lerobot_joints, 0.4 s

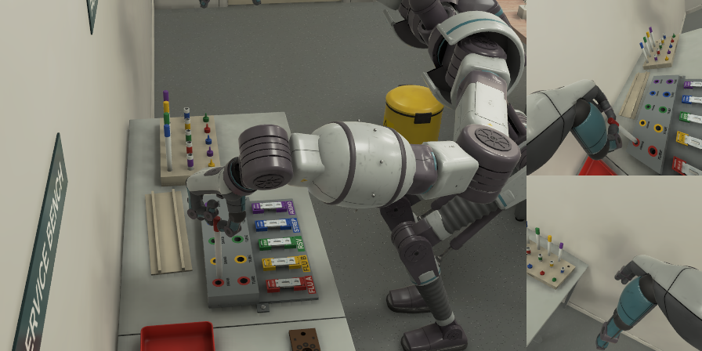R joints 143 52 -73 121 80 -97 66, 659 -160 283, 0 0 -100, 100 0 0, 119, tips 21 -14 152, 30 130 154, 6 130 155. L joints 135 74 -83 64 117 -80 -51, 753 675 168, 4 -4 -100, -75 66 -5, 1, tips 24 -41 133, 27 -70 136, 9 -54 81. Torso joints 284. Camera 792 1739 1014, -10 -82 -57, -99 11 1
{"right_j1.pos": 142.9, "right_j2.pos": 52.2, "right_j3.pos": -73.4, "right_j4.pos": 120.7, "right_j5.pos": 79.8, "right_j6.pos": -96.6, "right_j7.pos": 66.2, "right_grip.pos": 100, "right_thumb_x.pos": 21.3, "right_thumb_y.pos": -13.6, "right_thumb_z.pos": 151.9, "right_index_x.pos": 29.9, "right_index_y.pos": 129.6, "right_index_z.pos": 153.6, "right_middle_x.pos": 5.8, "right_middle_y.pos": 130.3, "right_middle_z.pos": 154.5, "left_j1.pos": 135.1, "left_j2.pos": 74.3, "left_j3.pos": -83.1, "left_j4.pos": 64.2, "left_j5.pos": 116.6, "left_j6.pos": -79.7, "left_j7.pos": -50.6, "left_grip.pos": 1, "left_thumb_x.pos": 24.2, "left_thumb_y.pos": -40.7, "left_thumb_z.pos": 133.2, "left_index_x.pos": 27.3, "left_index_y.pos": -69.7, "left_index_z.pos": 135.7, "left_middle_x.pos": 9.1, "left_middle_y.pos": -54.5, "left_middle_z.pos": 81.3, "t1.pos": 283.5}

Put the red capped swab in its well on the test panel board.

{"right_j1.pos": 142.9, "right_j2.pos": 52.2, "right_j3.pos": -73.4, "right_j4.pos": 120.7, "right_j5.pos": 79.8, "right_j6.pos": -96.6, "right_j7.pos": 66.1, "right_grip.pos": 100, "right_thumb_x.pos": 21.2, "right_thumb_y.pos": -13.5, "right_thumb_z.pos": 151.9, "right_index_x.pos": 30.0, "right_index_y.pos": 129.5, "right_index_z.pos": 153.6, "right_middle_x.pos": 5.7, "right_middle_y.pos": 130.2, "right_middle_z.pos": 154.5, "left_j1.pos": 134.7, "left_j2.pos": 74.1, "left_j3.pos": -83.1, "left_j4.pos": 63.8, "left_j5.pos": 116.6, "left_j6.pos": -79.4, "left_j7.pos": -51.0, "left_grip.pos": 0, "left_thumb_x.pos": 24.9, "left_thumb_y.pos": -45.3, "left_thumb_z.pos": 131.5, "left_index_x.pos": 28.0, "left_index_y.pos": -65.3, "left_index_z.pos": 133.8, "left_middle_x.pos": 9.0, "left_middle_y.pos": -54.5, "left_middle_z.pos": 81.2, "t1.pos": 283.5}
